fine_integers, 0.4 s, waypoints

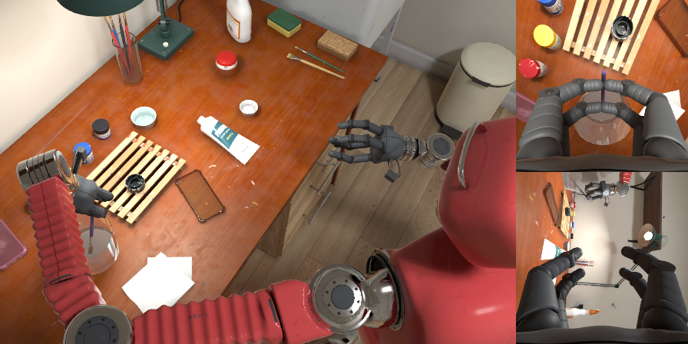R 470 71 175, 23 96 14, -20 -9 97, 56, tips 19 -36 147, 18 36 147, -18 35 147, -18 -36 147. L 442 647 120, 27 -13 -95, -43 -90 0, 0, tips 19 9 131, 18 -7 131, -18 -6 130, -18 6 130. Camera -187 454 1122, 53 -16 -83, -22 -97 4
46975,7112,17512,501,18843,21145,5570,1862,-3555,14656,1842,3615,14704,-1842,3546,14659,-1842,-3585,14672,44231,64733,12046,29651,-6631,4481,0,1858,921,13068,1842,-656,13066,-1842,-635,13008,-1842,557,13015

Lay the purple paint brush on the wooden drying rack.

46991,7100,17501,506,18846,21147,5616,1862,-3577,14659,1842,3648,14708,-1842,3578,14663,-1842,-3556,14677,46907,63063,20131,30006,-7404,4317,0,1856,622,12855,1842,-176,12765,-1842,-205,12751,-1842,131,12759
